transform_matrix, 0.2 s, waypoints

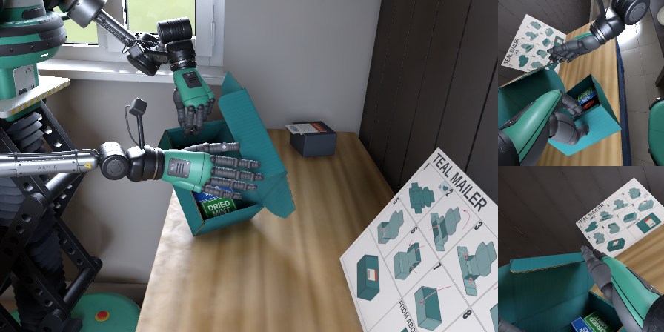R 524 -138 1028, 37 89 -28, 93 -38 2, 29, tips 55 104 74, 27 144 97, 4 153 103, -18 146 97, -40 123 85. L 422 -18 1036, -12 19 -97, -69 69 22, 6, tips 15 -35 124, 23 -56 125, 6 -57 125, -10 -40 58, -21 -40 53. Base. Camera 678 -978 1419, -10 90 -43, 99 13 5
right matrix: 0.091 0.926 0.365 0.524 0.267 -0.376 0.887 -0.138 0.959 0.017 -0.282 1.028; gripper: 0.029; thumb: 0.055 0.104 0.074; index: 0.027 0.144 0.097; middle: 0.004 0.153 0.103; ring: -0.018 0.146 0.097; little: -0.040 0.123 0.085
left matrix: -0.715 -0.689 -0.122 0.422 -0.698 0.691 0.190 -0.018 -0.047 0.221 -0.974 1.036; gripper: 0.006; thumb: 0.015 -0.035 0.124; index: 0.023 -0.056 0.125; middle: 0.006 -0.057 0.125; ring: -0.010 -0.040 0.058; little: -0.021 -0.040 0.053
base: 0.000 0.000 0.000

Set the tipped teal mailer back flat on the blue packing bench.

right matrix: 0.159 0.896 0.415 0.540 0.263 -0.444 0.857 -0.146 0.952 -0.027 -0.306 1.037; middle: 0.002 0.152 0.104; ring: -0.018 0.147 0.096
left matrix: -0.714 -0.689 -0.120 0.422 -0.698 0.691 0.189 -0.018 -0.047 0.219 -0.975 1.036; gripper: 0.000; thumb: 0.017 -0.052 0.119; index: 0.022 -0.048 0.122; middle: 0.006 -0.049 0.121; ring: -0.010 -0.041 0.057; little: -0.021 -0.041 0.052
